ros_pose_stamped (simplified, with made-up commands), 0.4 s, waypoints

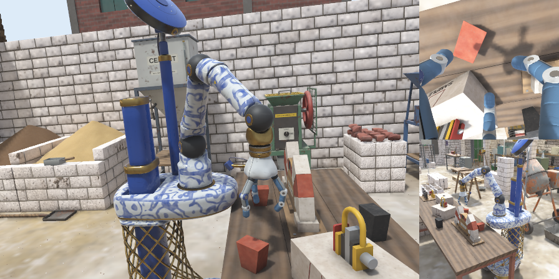R 322 -360 170, -2 3 -100, 67 74 1, 83, tips 0 -62 146, 37 22 147, -37 22 146. Base. Camera 315 -1155 524, -15 97 -19, 99 14 -8
pose: {position: {x: 0.3218, y: -0.3603, z: 0.1704}, orientation: {x: -0.360, y: -0.933, z: -0.011, w: 0.017}}
gripper: {position: 0.0827}
thumb: {thumb_x: 0.0000, thumb_y: -0.0617, thumb_z: 0.1463}
index: {index_x: 0.0374, index_y: 0.0217, index_z: 0.1466}
middle: {middle_x: -0.0371, middle_y: 0.0220, middle_z: 0.1463}
base: {forward: 0.0000, left: 0.0000, turn_left: 0.000}

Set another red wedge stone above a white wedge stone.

pose: {position: {x: 0.3058, y: -0.3788, z: 0.1147}, orientation: {x: -0.327, y: -0.945, z: -0.002, w: 0.000}}
gripper: {position: 0.0831}
thumb: {thumb_x: 0.0000, thumb_y: -0.0625, thumb_z: 0.1464}
index: {index_x: 0.0376, index_y: 0.0216, index_z: 0.1460}
middle: {middle_x: -0.0371, middle_y: 0.0218, middle_z: 0.1458}
base: {forward: 0.0001, left: 0.0002, turn_left: 0.000}
